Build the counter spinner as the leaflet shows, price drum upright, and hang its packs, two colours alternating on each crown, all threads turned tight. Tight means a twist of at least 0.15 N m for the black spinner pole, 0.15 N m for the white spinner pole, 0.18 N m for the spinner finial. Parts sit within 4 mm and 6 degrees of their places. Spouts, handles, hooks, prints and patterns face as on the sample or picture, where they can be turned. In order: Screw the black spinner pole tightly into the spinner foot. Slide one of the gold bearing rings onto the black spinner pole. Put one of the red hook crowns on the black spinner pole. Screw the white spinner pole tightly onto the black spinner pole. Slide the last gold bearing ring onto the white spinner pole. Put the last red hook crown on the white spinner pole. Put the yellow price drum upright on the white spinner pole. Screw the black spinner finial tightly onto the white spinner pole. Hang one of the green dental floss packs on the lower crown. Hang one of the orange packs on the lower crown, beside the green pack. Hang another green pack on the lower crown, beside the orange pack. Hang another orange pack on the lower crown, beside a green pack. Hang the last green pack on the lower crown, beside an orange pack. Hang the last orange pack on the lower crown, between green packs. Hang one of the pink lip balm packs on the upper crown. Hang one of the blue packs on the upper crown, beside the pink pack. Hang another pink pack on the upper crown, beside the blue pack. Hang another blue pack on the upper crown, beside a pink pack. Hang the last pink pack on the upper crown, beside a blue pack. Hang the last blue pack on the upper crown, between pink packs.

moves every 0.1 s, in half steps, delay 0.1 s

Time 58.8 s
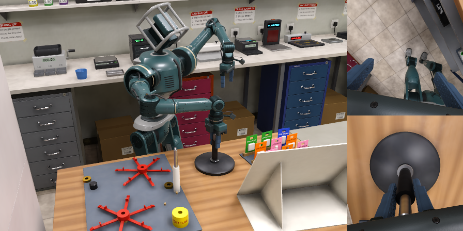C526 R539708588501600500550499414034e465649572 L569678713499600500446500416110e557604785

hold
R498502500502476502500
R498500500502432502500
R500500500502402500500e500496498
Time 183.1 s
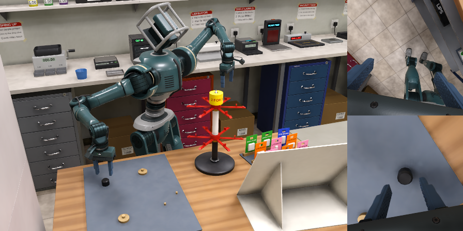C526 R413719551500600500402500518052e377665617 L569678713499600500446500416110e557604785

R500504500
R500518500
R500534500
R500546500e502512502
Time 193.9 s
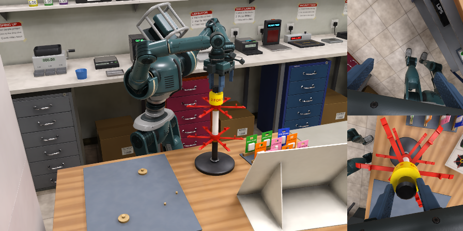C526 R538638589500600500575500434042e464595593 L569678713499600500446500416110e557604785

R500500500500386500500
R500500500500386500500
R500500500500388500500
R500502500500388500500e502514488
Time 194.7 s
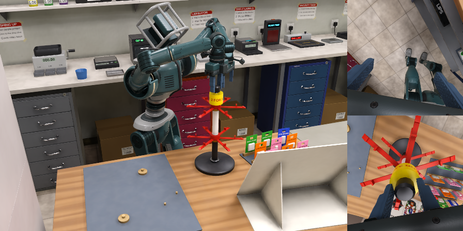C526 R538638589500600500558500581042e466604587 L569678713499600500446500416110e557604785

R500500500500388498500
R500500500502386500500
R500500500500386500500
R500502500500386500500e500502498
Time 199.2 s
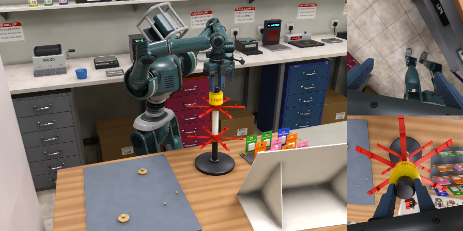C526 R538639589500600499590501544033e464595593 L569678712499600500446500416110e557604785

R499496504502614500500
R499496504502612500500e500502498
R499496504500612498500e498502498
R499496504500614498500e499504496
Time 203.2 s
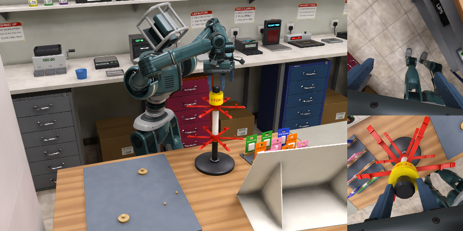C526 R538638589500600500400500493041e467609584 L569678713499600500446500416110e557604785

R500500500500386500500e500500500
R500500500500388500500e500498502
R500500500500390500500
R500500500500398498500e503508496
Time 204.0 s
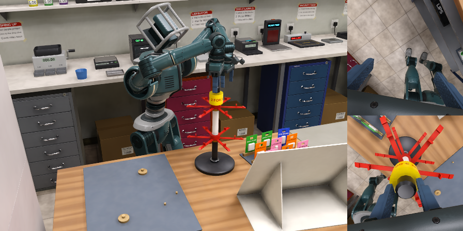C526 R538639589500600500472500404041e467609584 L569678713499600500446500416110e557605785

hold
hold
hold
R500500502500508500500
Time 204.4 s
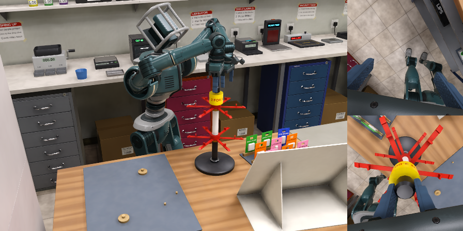C526 R538639589500600500472500404033e467609584 L569678713499600500446500416110e557605785

R500500502500544500500
R500500502500582500500
R500500502500604500500e495484507
R500498500500610500500
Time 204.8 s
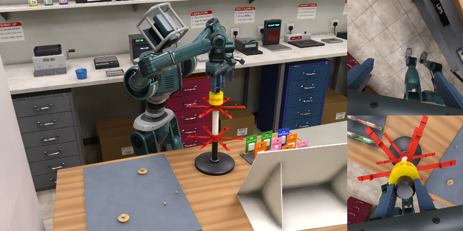C526 R538639589500600500436500423033e467609584 L569678713499600500446500416110e557605785

R500498500500612500500
R500498500500612502500e497482510
R500498500500612502500
R498498502500614502500
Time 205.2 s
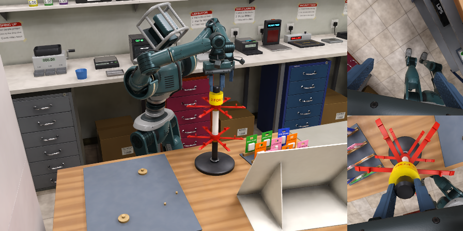C526 R538639589500600500400500495033e466605586 L569678713499600500446500416110e557604785

R498498502500614502500e496480514
R498498500500614502500
R498498500500612502500
R498498502500612502500e500480518
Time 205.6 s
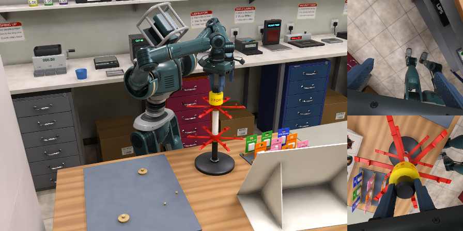C526 R538639589501600500430501571033e464602588 L569678713499600500446500416110e557604785

R498498502502614502500
R498496502502614502500
R498496502502612502500e500478518
R497496504502614502500e500484514
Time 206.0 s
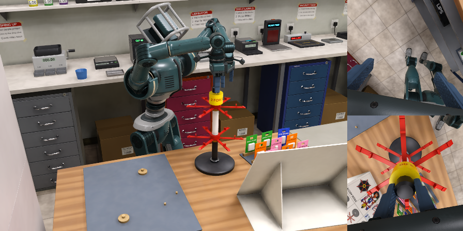C526 R538639589501600499505501600033e464598591 L569678713499600500446500416110e557604785

R497496504502614502500
R497496504502612502500e502502500
R497496504502612500500
R497496504502612500500e503504496
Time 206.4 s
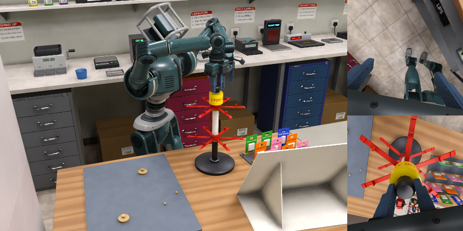C526 R538639589500600499578500563033e464596593 L569678712499600500446500416110e557604785

R499496504502614500500
R499496504502614500500e502502498
R499496504502612500500e501506494
R499496504502614500500
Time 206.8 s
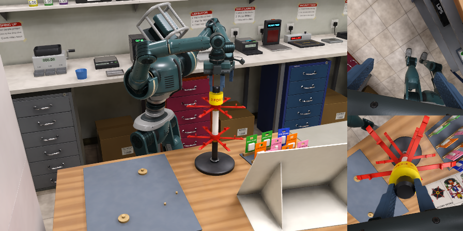C526 R538639589500600499599500485033e464595593 L569678712499600500446500416110e557604785

R499496504502614500500e500500500
R499496504502612500500
R499496504502608500500
R499496504500600500500
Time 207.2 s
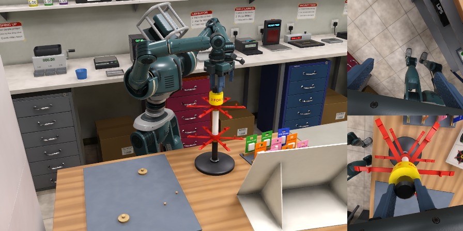C526 R538639589500600499555500416033e464595593 L569678712499600500446500416110e557604785

R500496502500562500500
R500496502502522498500
hold
hold
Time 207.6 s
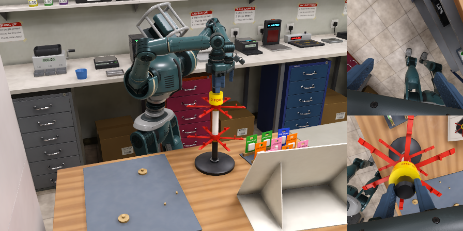C526 R538639589500600500520500402033e464593595 L569678712499600500446500416110e557604785

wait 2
R502496502502500500510
R500496502502500500509
hold
R500500500
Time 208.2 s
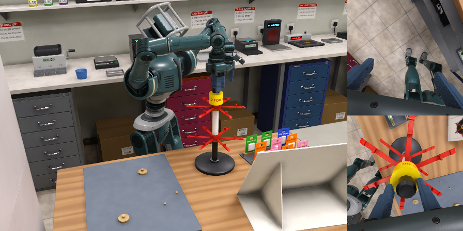C526 R538638589500600500520500402042e464593596 L569678713499600500446500416110e557604785

R500500498500478500500
R500502500500436500500
R500502500500406500500
R500502500500392500500
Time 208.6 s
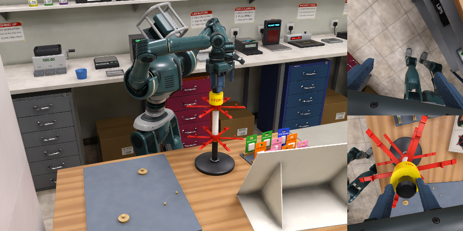C526 R538639589500600500549500413042e464594594 L569678713499600500446500416110e557604785

R500500500500388500500
R500500500500386500500
R500500500500386500500
R500500500502388500500
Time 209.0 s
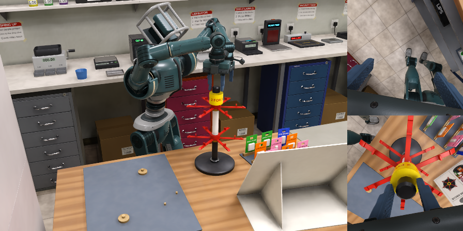C526 R538638589500600500597500477042e465599590 L569678713499600500446500416110e557604785

R498500500502388500500
R500502500500388498500e501514490
R500502500500386498500
R500500500500386500500
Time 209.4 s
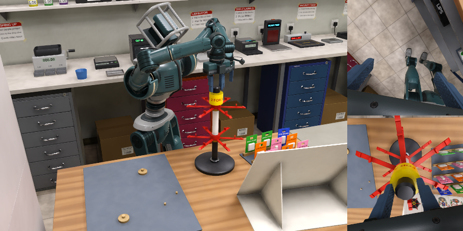C526 R538639589500600500583500556042e465603587 L569678713499600500446500416110e557604785

R500500500500386500500
R500500500500388500500
R500500500502386500500e505512495
R500500500502386500500
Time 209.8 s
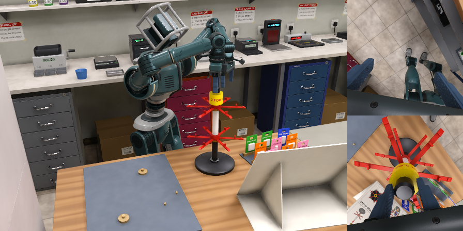C526 R538639589500600500514500599042e467607585 L569678713499600500446500416110e557604785

R502500500500386498500e498500500
R500500500500388498500
R500498500500388500500e502504498
R500500500500386500500e500496502
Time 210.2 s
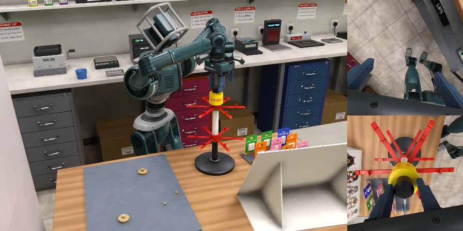C526 R538638589500600500435500576042e467608584 L569678713499600500446500416110e557604785

R500500500500386500500
R500500500500386500500e500500500
R500502500502388500500e498496502
R500500500502388500500
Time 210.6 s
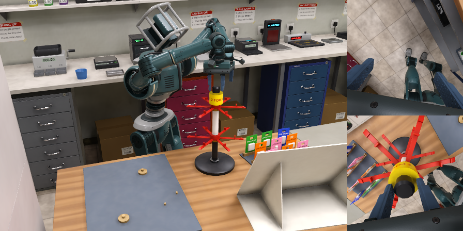C526 R538639589500600500400500503042e467608584 L569678713499600500446500416110e557604785

R500500500500388500500e500500502
R500500500500386500500e498498502
R500498500500388498500
R500500500500394498500
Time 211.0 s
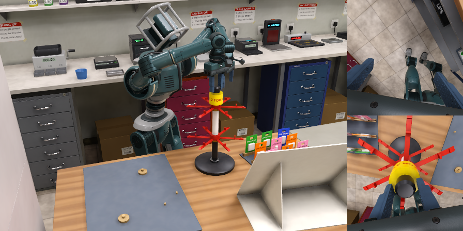C526 R538638589500600500431500428042e467608584 L569678713499600500446500416110e557604785

R500502500500420500500
R500500500500460502500e502500502
hold
hold
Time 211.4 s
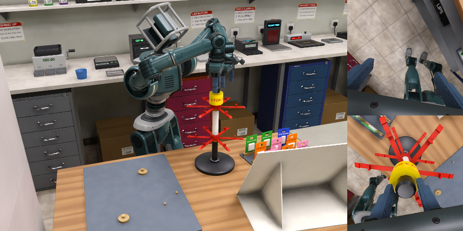C526 R538639589500600500472500404042e468610583 L569678713499600500446500416110e557604785

R500500498500502500460
R500500498500502500460
R500500500500500500463
hold
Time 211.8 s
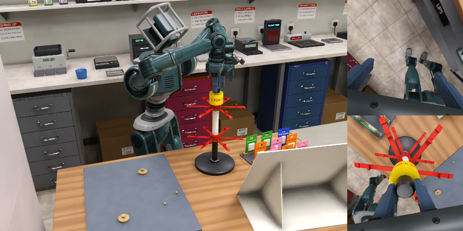C526 R538638589500600500471500404033e468610584 L569678713499600500446500416110e557604785

R500500502500522500500
R500500502500564500500
R500500500500596500500
R500500500500610500500e493484507
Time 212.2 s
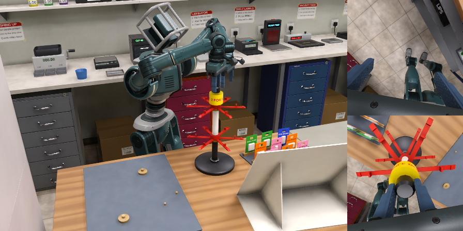C526 R538638589500600500444500417033e467609584 L569678713499600500446500416110e557604785

R500500500500612500500
R500500500500614502500
R500500500500614502500e496482512
R500500500500614502500
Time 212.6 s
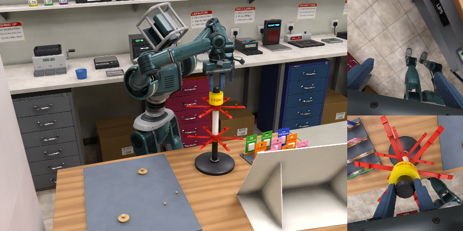C526 R538639589500600500401501486033e466607585 L569678713499600500446500416110e557604785

R498500502500612502500
R498500500500614502500e496480514
R498500500500612502500
R498498502500612502500
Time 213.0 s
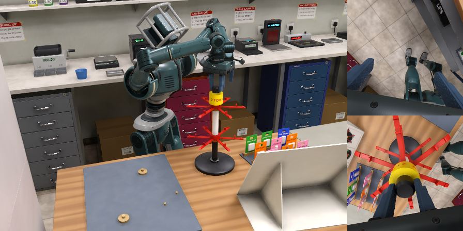C526 R538639589501600500417501555033e465603588 L569678713499600500446500416110e557604785

R498498502502614502500
R498498502502614502500e500478518
R498498502502614502500
R498498502502614502500
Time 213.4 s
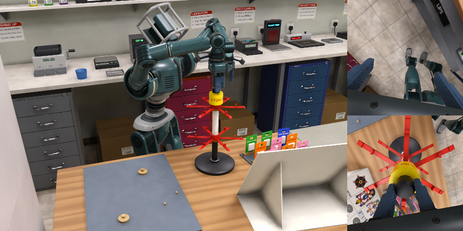C526 R538639589501600499496501600033e464599590 L569678712499600500446500416110e557604785

R497498504502612502500
R497498504502612502500e501492506
R497498504502614502500e502502498
R497498504502614500500
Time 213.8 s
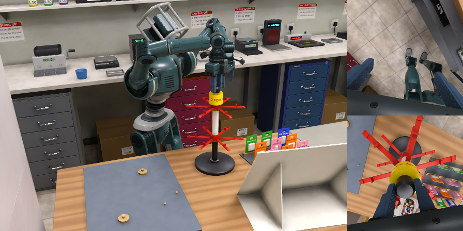C526 R538639589500600499571501570033e464596593 L569678712499600500446500416110e557604785

R497498504502614500500e502502500
R499498504502612500500e503504496
R499498504502612500500e503504496
R499498504502612500500
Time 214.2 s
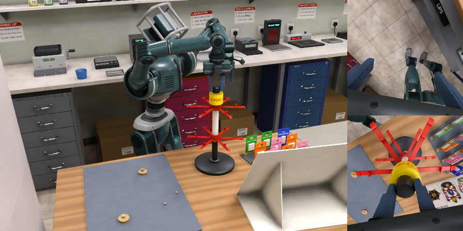C526 R538639589500600499600500494033e464596593 L569678712499600500446500416110e557604785

R499498504502614500500e500500502
R499496504502614500500
R499496504502612498500
R501496504500608498500
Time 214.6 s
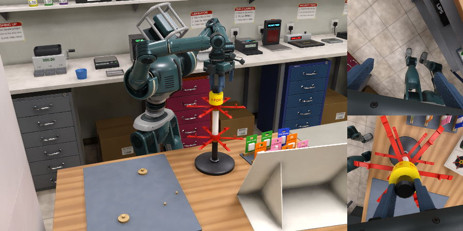C526 R538639589500600499571500429033e464595594 L569678712499600500446500416110e557604785

R502496502502582500500
R502496502502540498500
R500496502500510498500
R500496502
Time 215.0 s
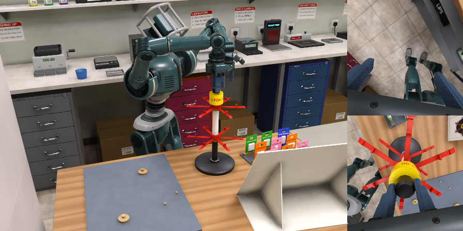C526 R538639589500600499520500402033e464593596 L569678712499600500446500416110e557604785

hold
R502496502500500498510
R502496502502500498509
hold
hold
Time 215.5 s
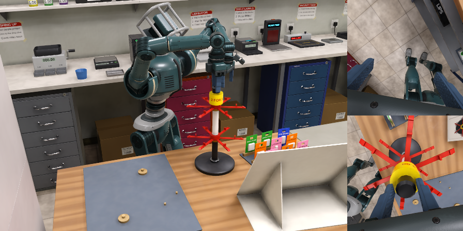C526 R538638589500600500520500402042e464592596 L569678713499600500446500416110e557604785

R498502498500476500500
R498502500500432500500
R500500500500402500500
R500500500500392500500
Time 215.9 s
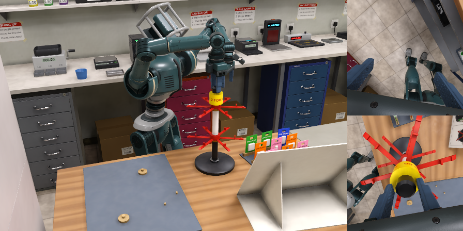C526 R538638589500600500542500409042e464594595 L569678713499600500446500416110e557604785

R500500500500388500500e502516486
R500502500500386500500
R500500500500386500500
R500502500500388500500
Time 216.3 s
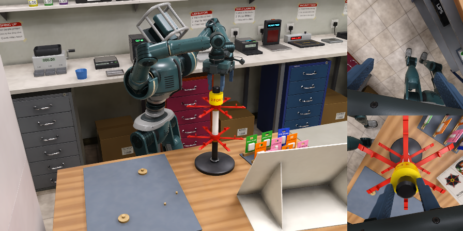C526 R538638589500600500595500469042e464598591 L569678713499600500446500416110e557604785

R500500500500388498500
R500500500500386498500e502514488
R500500500500386500500
R500500500500388500500
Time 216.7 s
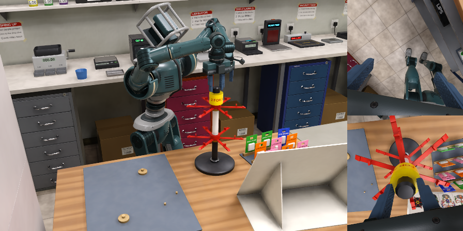C526 R538638589500600500587500549042e465602588 L569678713499600500446500416110e557604785

R500502500500388500500
R500500500500388500500
R500500500500388500500e505512495
R500500500502386500500
